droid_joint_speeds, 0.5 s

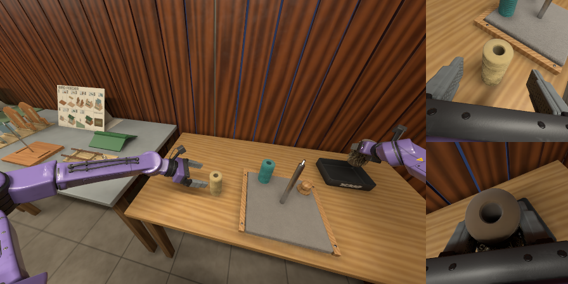R joints 120 64 49 70 61 37 34, 702 -593 212, 78 -31 -55, -37 -93 0, 56. L joints 118 60 48 114 -24 -25 124, 525 108 143, 32 -78 -54, -93 -37 0, 94. Torso joints 614. Base. Camera 136 6 624, 79 11 -61, 13 -99 0

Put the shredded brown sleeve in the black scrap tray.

[-0.28, -0.13, 0.03, -0.30, 0.14, -0.25, 0.08, 0.50, 0.00, 0.00, 0.00, 0.00, 0.00, 0.00, 0.00, 0.00, 0.000, 0.000, 0.000, 0.000]
